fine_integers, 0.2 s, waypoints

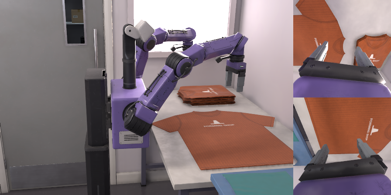R 542 -66 302, 0 0 -100, -18 98 0, 90. L 417 376 274, 0 0 -100, 17 98 0, 86. Base. Camera -44 -1521 744, 11 94 -31, 99 -11 1
54176,-6559,30172,2918,-31275,4,9029,41668,37608,27432,-2744,-31288,33,8590,0,0,0

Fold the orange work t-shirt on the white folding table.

51684,-12307,26041,8064,-30365,-10,7666,41904,36343,22655,-7692,-30463,-9,7892,0,0,-11
